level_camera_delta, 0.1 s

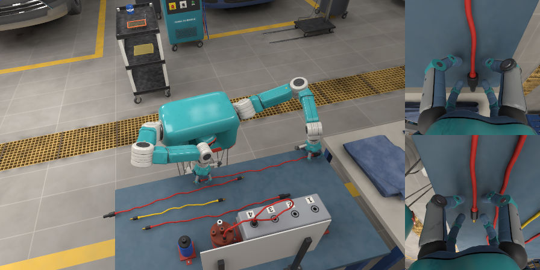R -82 1198 825, -12 99 -4, -53 -10 -84, 44, tips 0 -28 122, 29 0 123, 0 30 123, -30 0 123. L 527 1197 957, 18 98 3, -83 14 54, 52, tips 0 32 123, 33 0 123, 0 -34 123, -33 0 123. Base. Camera 1213, -5 72 69, 100 6 0

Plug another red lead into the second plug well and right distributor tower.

R500503499500500501486t500509500i490500500m500490500r509500500 L501503500500500500485t500491500i491500500m500510500r511500500 B500500500
